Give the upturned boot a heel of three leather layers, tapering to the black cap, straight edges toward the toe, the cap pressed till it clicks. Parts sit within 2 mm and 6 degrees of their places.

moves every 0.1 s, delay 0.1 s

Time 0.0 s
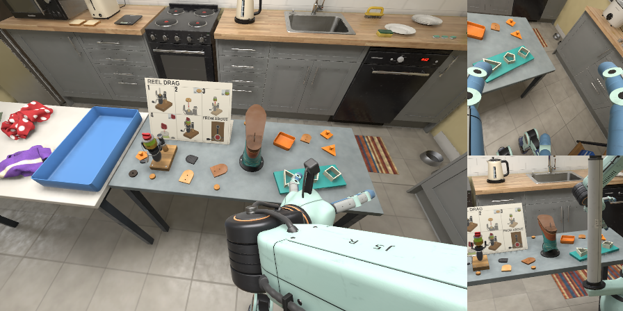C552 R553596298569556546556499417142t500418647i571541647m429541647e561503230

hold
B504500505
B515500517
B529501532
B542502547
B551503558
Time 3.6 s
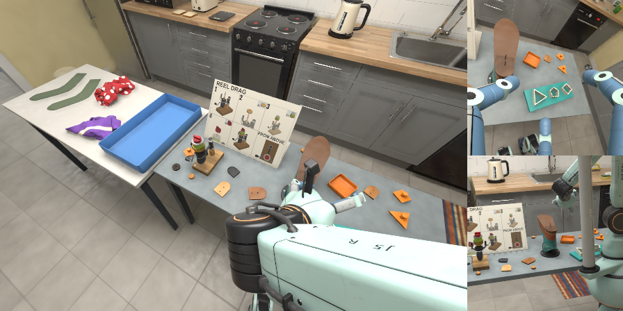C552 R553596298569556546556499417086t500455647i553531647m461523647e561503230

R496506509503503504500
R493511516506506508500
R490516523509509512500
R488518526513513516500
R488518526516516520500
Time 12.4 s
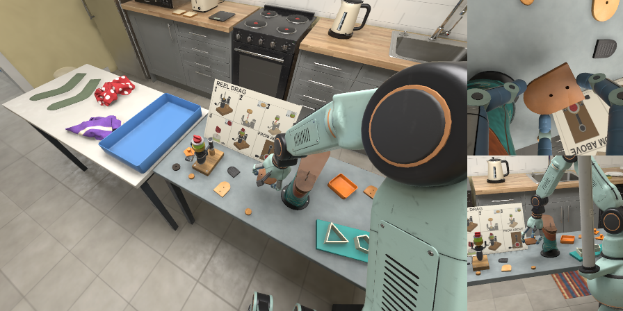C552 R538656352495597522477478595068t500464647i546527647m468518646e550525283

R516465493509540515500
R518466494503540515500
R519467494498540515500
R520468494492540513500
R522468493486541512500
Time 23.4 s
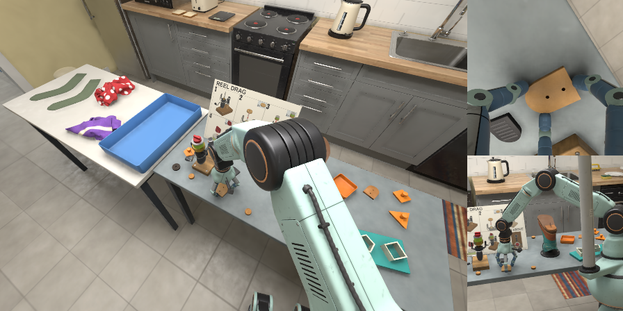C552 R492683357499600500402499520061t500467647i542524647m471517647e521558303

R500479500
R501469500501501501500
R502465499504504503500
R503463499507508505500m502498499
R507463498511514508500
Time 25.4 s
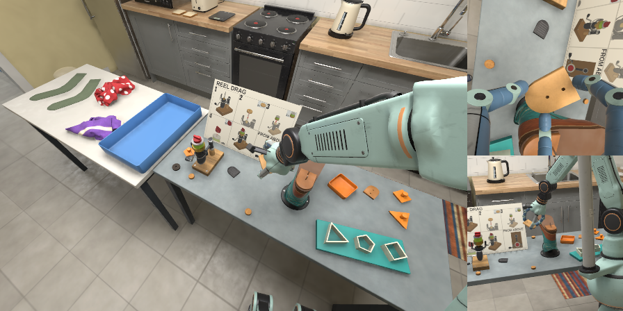C552 R535628346491591541578481559061t500467647i541524647m471517646e551510260

R535493494483536506500
R536496494480531503500
R536499494480525501500
R536502494482519500500
R534505494486513500500
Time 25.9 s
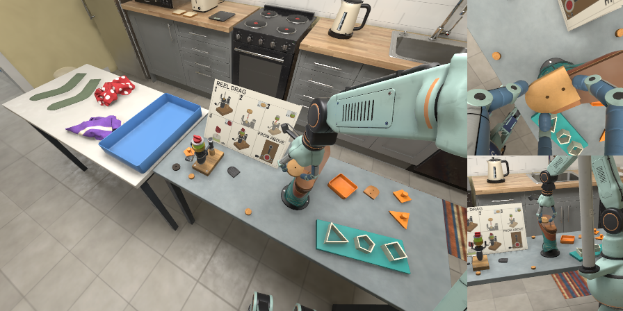C552 R555625341499599511600500507061t500467647i541524647m471517646e555511263

R528509494491507500500
R517511496
R506510499499500499500
R500507500
hold
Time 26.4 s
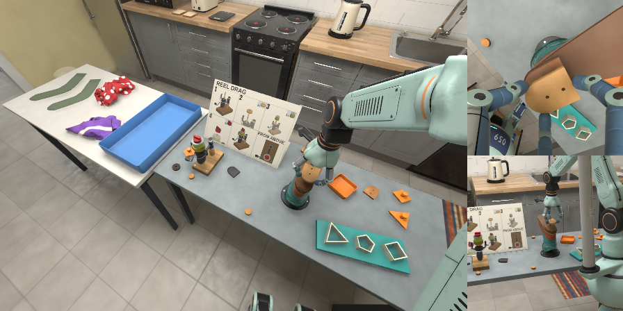C552 R565630338500600500600500498061t500467647i541524647m471517646e559515269

R500500500
hold
hold
R500502501
R500505502
R500506501
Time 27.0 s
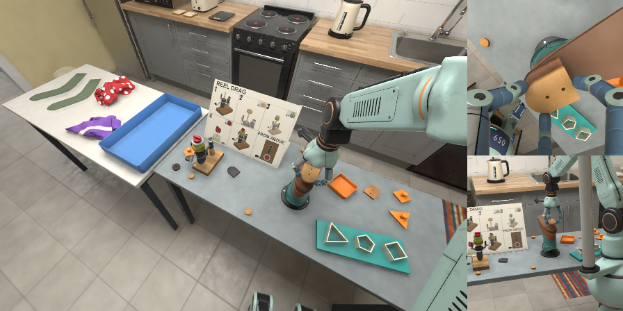C552 R565631338500600500600500498061t500467647i541524647m471517646e559515270

R500505500
R500505500
R500505500
R500506500
R500507500
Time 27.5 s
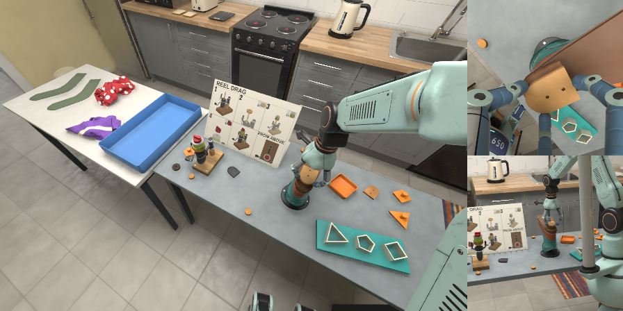C552 R565634339500600500600500498061t500467647i541524647m471517646e559517272

R500507500
R500506500
R500505500
R500504500
hold
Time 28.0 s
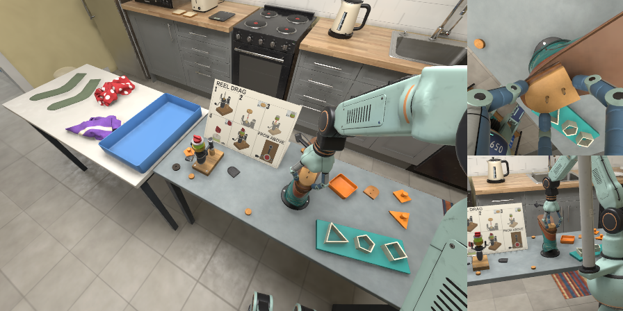C552 R565637339500600500600500498061t500467647i541524647m470517646e559518274

hold
Rt500498500i502501500m499501500
hold
Ri502501500
Rt500498500m499500500
Rm499501500
Rt500498500m498501500
Rt500498500
Rm498501500
Rt500498500m498501500
Rm498501500
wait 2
R500495500
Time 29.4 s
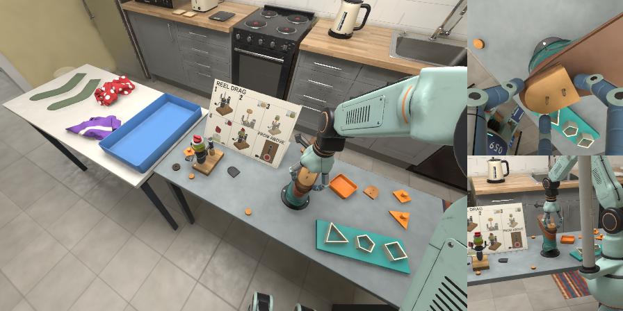C552 R565638339500600500600500498070t500461647i543525647m466519646e559518274

R500488500
R501478499502500500500
R503471500505499500500
R512468500510498498500
R524470501516496496500
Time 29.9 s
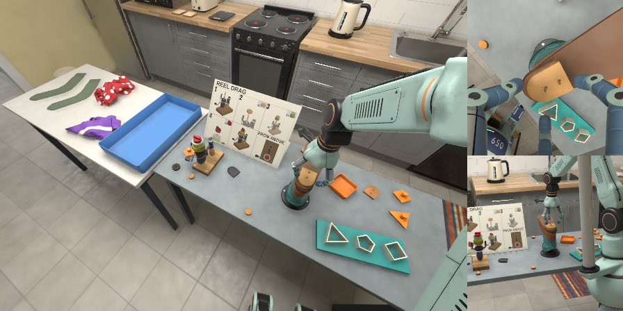C552 R565629339500600504600500499070t500461647i543525647m466519646e559514267

R538478503521495494500
R550486505524494490500
R556493506522492486500
R559498506518491483500
R560502507511492483500
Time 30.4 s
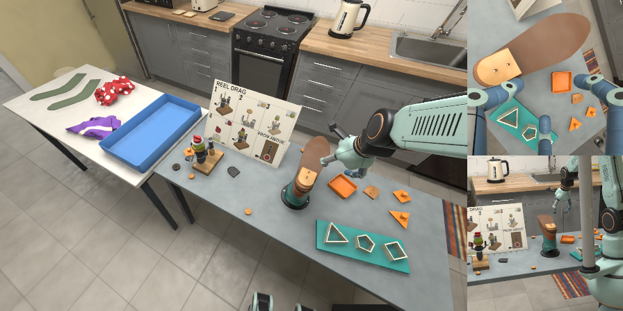C552 R588618342512590541598484507070t500461647i544525647m466519646e560507251

R560505508504493484500
R561511508498493485500
R561517507495492487500
R559523507493492489500
R555530507491492491500
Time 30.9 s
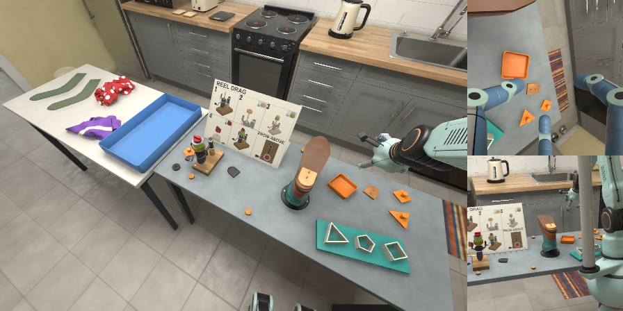C552 R620621346529582549588457520070t500461647i544525647m466519646e569512260

R549539506487491496500
R543545506482491501500
R538549506479491507500
R534551506478492511500
R527551505480494513500
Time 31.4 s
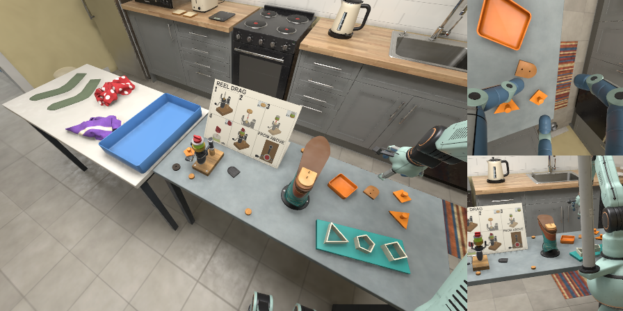C552 R646643349523593529581466547070t500461647i544525647m466519646e589531279

R520553504481495513500
R511545503487496510500
R504537501492498506500
R500525500496499503500
R499514500
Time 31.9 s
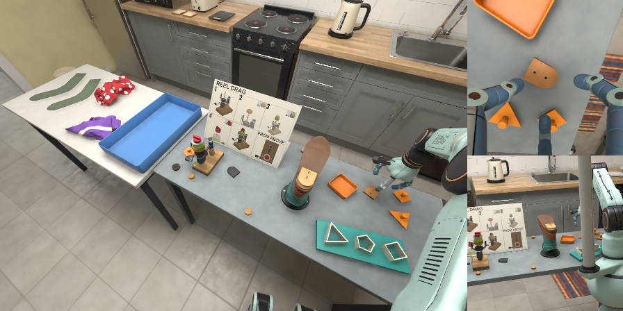C552 R654667349501600502580498559070t500461647i544525647m466519646e605562292

R500506500
hold
hold
hold
Rt500489500i491495500
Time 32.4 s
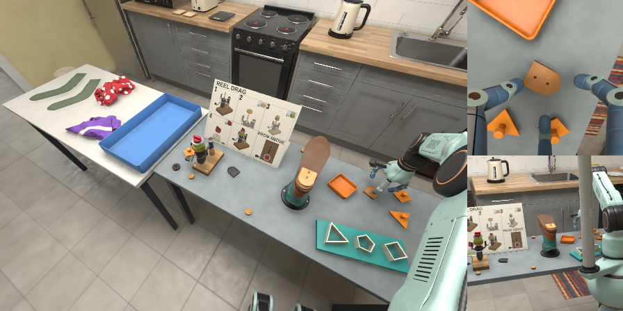C552 R654673349500600500580500560070t500461647i544525647m466519646e606566293

hold
hold
hold
hold
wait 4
R499503501
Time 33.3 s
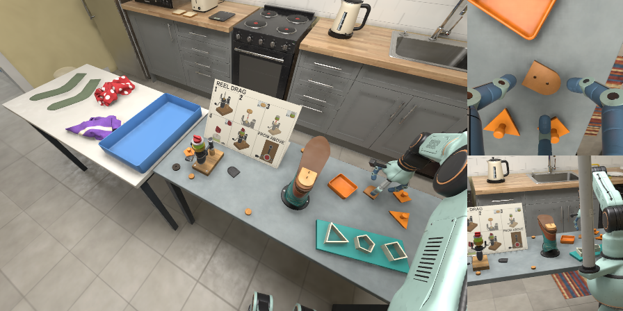C552 R655673350500600500580500560071t500450647i535520647m466519646e606565293

R499507502501500499500
R499513502501501499500
R498517501
R499518501
R500514501
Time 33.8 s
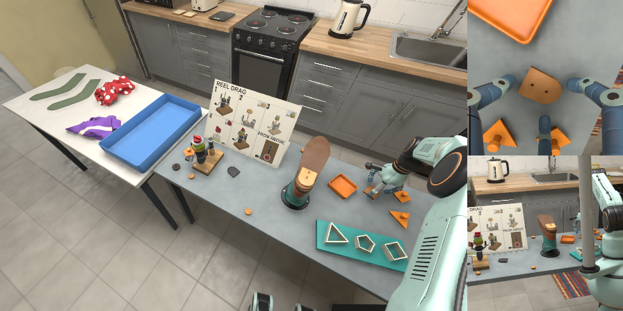C552 R654679350501600501581499559071t500450647i535520647m466519646e606568295

R500510500
R500506500
R500503500
Ri499500500
R500502500500500500500m500501501
hold
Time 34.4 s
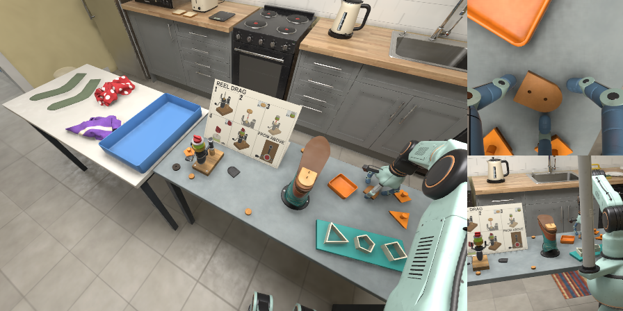C552 R654682351501600501581499559070t500450647i534520647m466519646e607572295

Rt500506500i495497500m505498500
Rt500512500i490494500m511494500
R500503500t500512500i490494500
Rt500512500i490494500m511494500
Rt500501500i499499500m501500500
Rt500501499i498499499m502499499
hold
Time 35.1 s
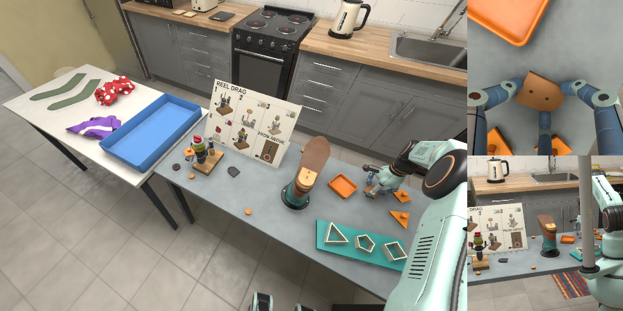C552 R654682351501600501581499559053t500458647i527515647m473515647e607572296

R499503499
R499498499
R500491499
R500479500m503499499
R500470500501499499500
R498466499504497496500
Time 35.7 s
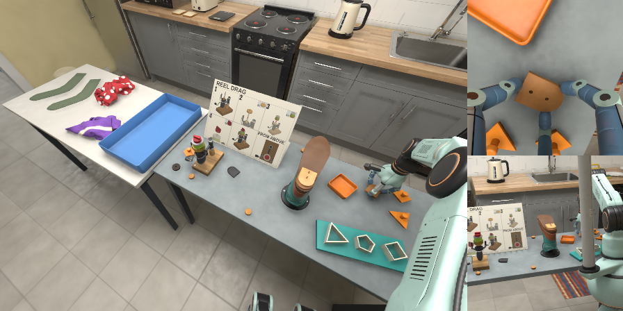C552 R654678350501600501581499559054t500458646i527516647m473516647e606568294

R496466499507495493500i497499499
R492467499510490490500
R487467498513485486500
R482469496513481484500
R479471496511477482500
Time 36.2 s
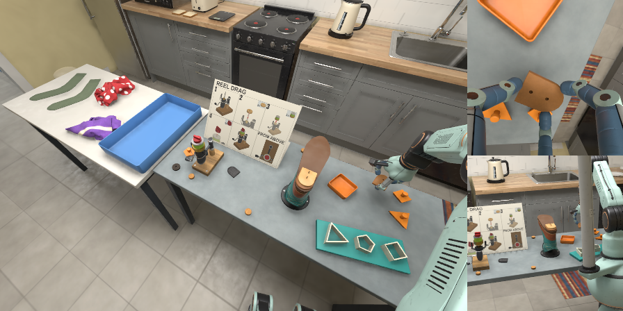C552 R651660350516597518569476569054t500458646i527516647m473516647e597545287

R477475497506473482500
R475476497501470482500
R474478498496467484500
R472479498491463485500
R472480498489463486500
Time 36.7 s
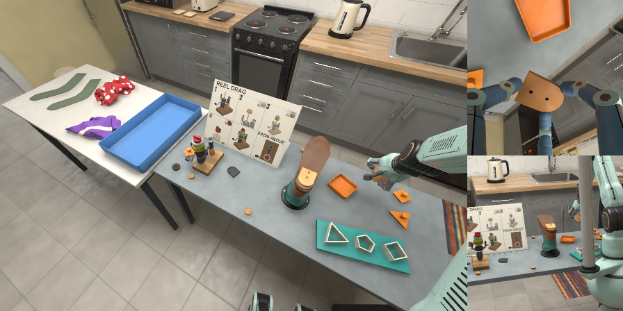C552 R638645349530587539512456589054t500458646i527516647m473516647e584527277

R472481498489462486500
R471481498489461485500
R471482498490462485500
R470483497490462484500
R470484497491462484500
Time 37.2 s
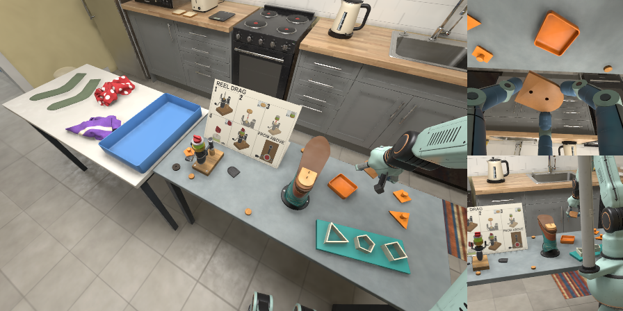C552 R622634348526587542438482576054t500458646i527516647m473516647e575518270

R469485498492462485500
R469486498492462485500
R468488498492462485500
R467488498492461484500
R467490497493462485500
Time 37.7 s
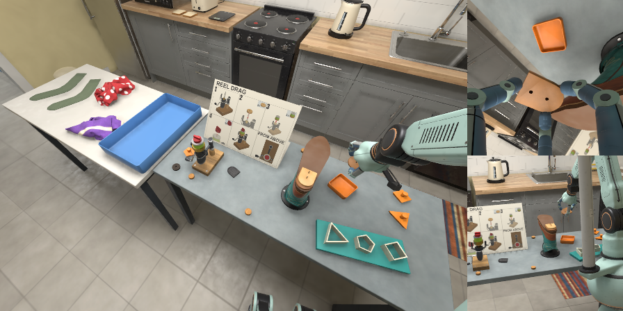C552 R605626347520587545402515514054t500458646i527516647m473516647e566512261

R467492497493463486500
R466494498489465489500
R466495499485469494500m502498499
R465496500481472498500
R465497500479476500500
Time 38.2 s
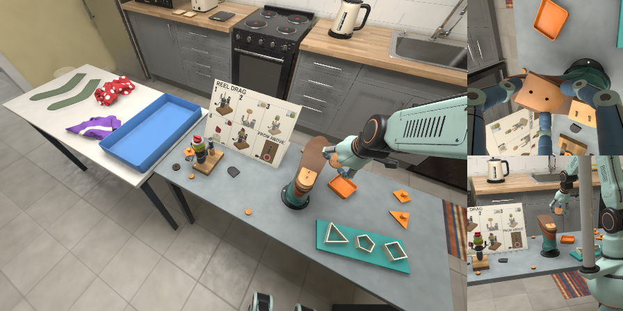C552 R586622346511592538422532447054t500458646i527516647m473516646e561510257

R466499500479481502500
R466500499480486503500
R466500499484491502500
R468500499489494502500
R476500499494497501500
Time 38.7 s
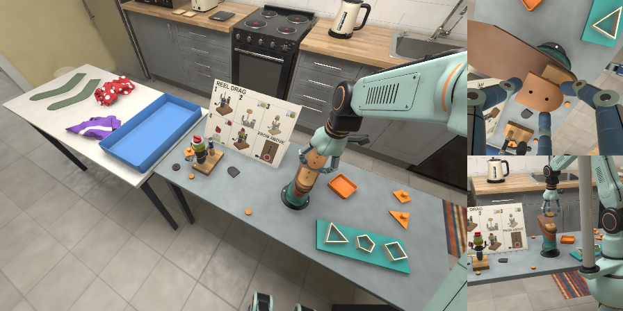C552 R567621344501600505444505417054t500458646i527516647m472515646e558514267

R485501499
R494500499
R498500499
R500500500
hold
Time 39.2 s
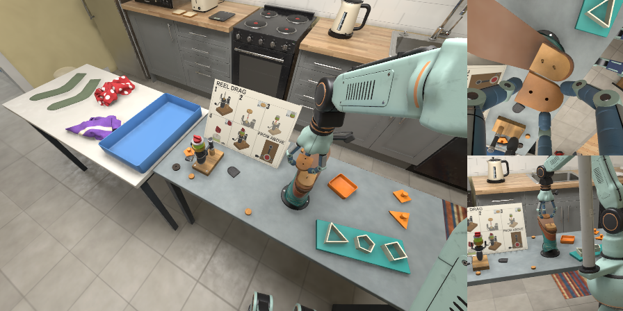C552 R559621344501600500447500415054t500458646i527516647m472515646e556515269

hold
R502502499
R505504497
R510508495
R514511493
R514514492
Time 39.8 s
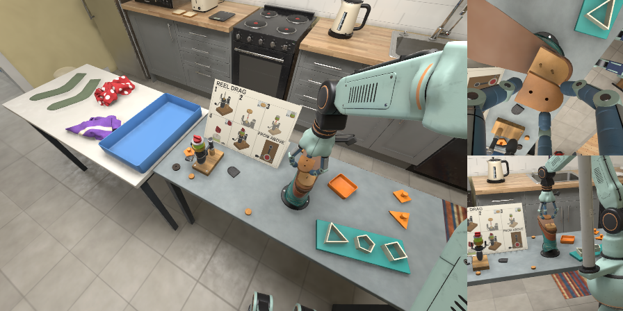C552 R561623343500600500447500415054t500458646i527516647m472515646e557515269

R511515494
R506512497500499500500
R501508499
hold
R500501500i498498499m503500500
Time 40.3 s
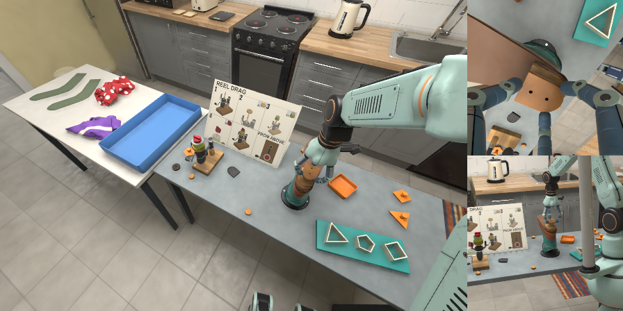C552 R566630340500600500447500415054t500458646i527516647m472515646e559516271

hold
hold
R499502500500501500500
R499504500
R499505500500501501500
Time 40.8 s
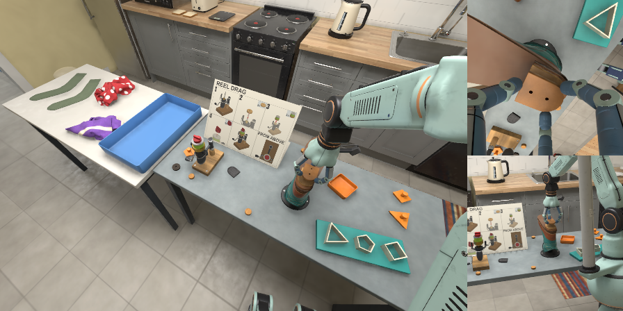C552 R566631340500600500447500415054t500458646i527515646m473516647e559516271

R500504500
R500505500i497499499m503498499
R500505500
R500505500
R500505500
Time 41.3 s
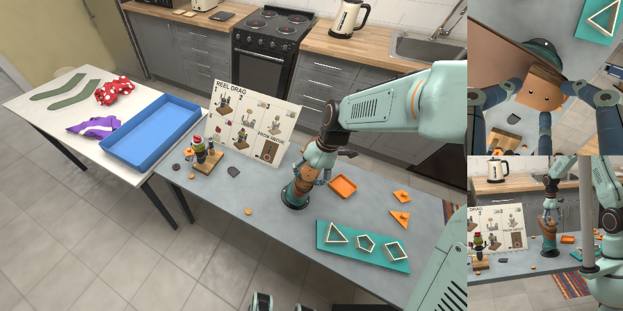C552 R566633340499600500446500416054t500458646i527515646m473516647e559517272

R500504500
R500503500
hold
hold
Rt500497500i501501500m499501500
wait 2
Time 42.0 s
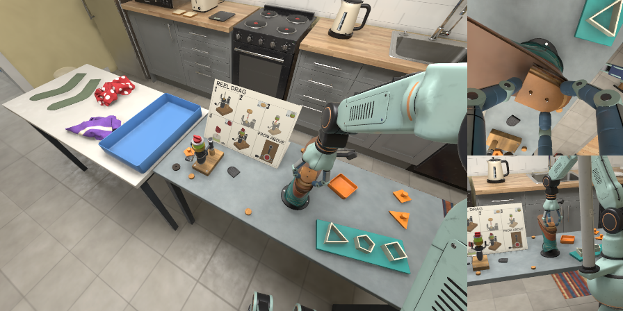C552 R566635340499600500446500416055t500457646i527516646m473516647e559518273

Rt500497500i501501500m499501500
hold
Rt500498500i501501500m499501500
Ri502501500m499500500
Rm499500500
Ri502501500
Ri502501500m499501500
hold
Ri502501500m499501500
Rm498501500
R500496500m498501500
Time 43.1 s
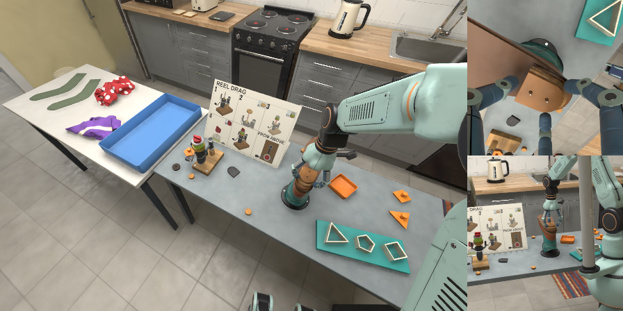C552 R566635340499600500446500416063t500453646i532519646m470518647e559518273

R499490500
R496483501502501500500
R491478504504503500500
R480481511509508500500
R469488517515515502500
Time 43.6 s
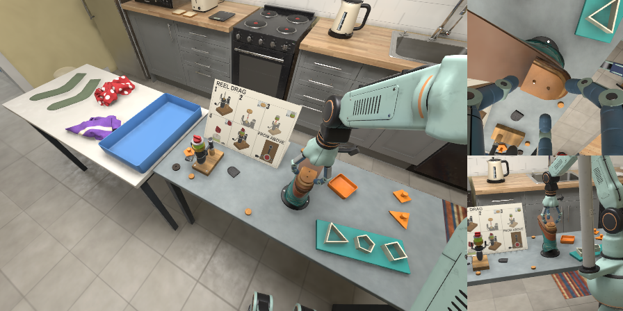C552 R564629341499600503444502417065t500453646i533519646m468519647e558515269

R459496522518523506500
R453502525520529511500
R450510527519533517500
R451516527515534521500
R451522528509536523500
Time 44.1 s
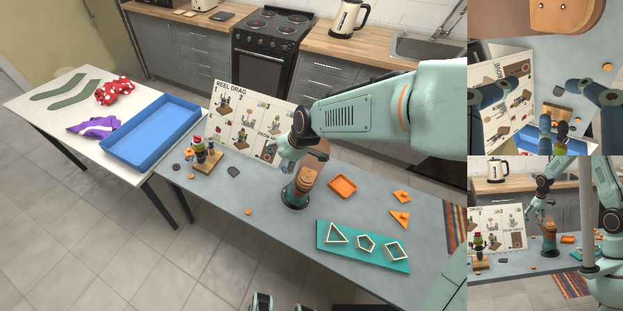C552 R544626353496594533416515448066t500453646i533519646m468519647e552513266

R454527526501535522500
R455531526492535520500
R457533526484534516500
R457537526479535511500
R460540524477534506500
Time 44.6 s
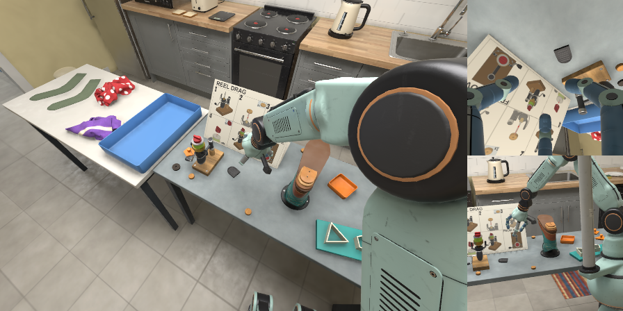C552 R519640368489591540403482514066t500453646i533519646m468519647e542526285

R469543520478529501500
R477546515481523497500
R487542509486515496500
R496535503492509497500
R500523501497504499500
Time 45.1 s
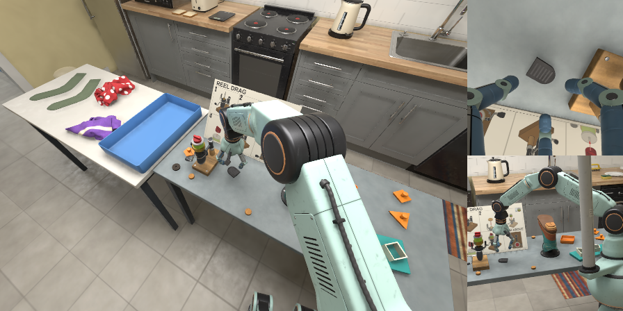C552 R502665378499600503428497569066t500453646i533519646m468519647e528559306

R500513501
R500506500
hold
hold
hold
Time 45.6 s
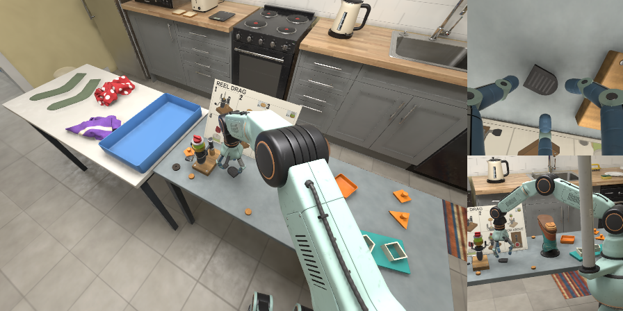C552 R501673378500600500430500572066t500453646i533519646m468519647e527566308

R500503501
R500507500500501501500
R501514500
R501519500
R500518500
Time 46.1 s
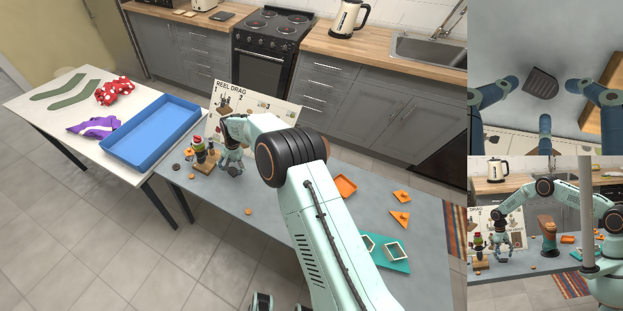C552 R502677378499600500431499572066t500453646i533519646m468519647e527568309

R500515500
R500511500
R500507500
R500504499
R500504499500500500500m499501500
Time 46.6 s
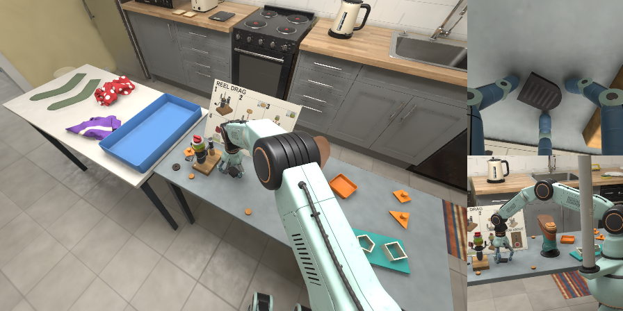C552 R501683379499600501431499572065t500453646i533519646m468518646e526572310

Ri499499501m498501501
Rm498502501
Rt500506500i496497500m505497500
Rt500512500i490494500m510495500
Rt500512500m511494500
Rt500512500i490494500m510494500
Rt500506500i496498500m503498500
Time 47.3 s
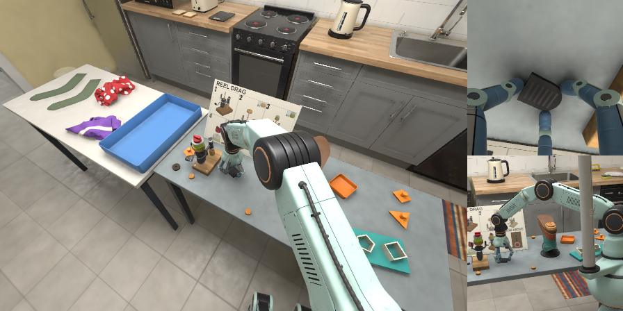C552 R502683379499600501431499572049t500461647i526515647m475515647e526572310

Rt500501499i498499499m502499499
hold
hold
Rm502500499
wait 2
R500498499
R500492499
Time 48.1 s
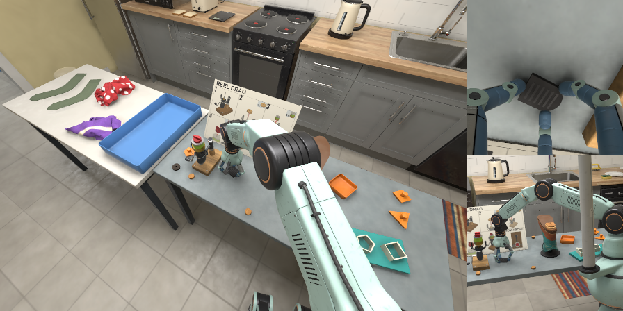C552 R501683379499600501431499572048t500462646i526514646m475514646e526572310

R500479500
R501468500501499501500i497499499
R503456498505495502500
R508449495510490503500
R517446489517482503500
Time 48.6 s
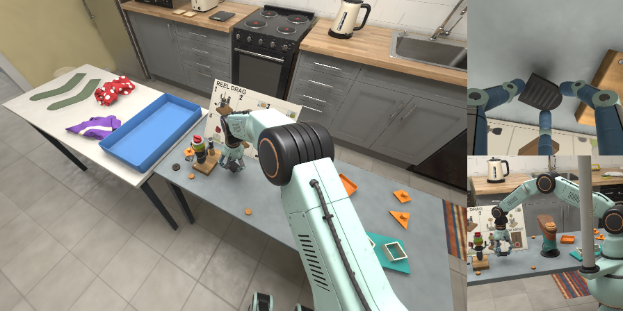C552 R502672378498600503430497571049t500462646i526515646m475515646e529560306

R526450483521475502500
R534453479523468498500
R539460476523464492500
R542463474519462486500
R544467473514462481500
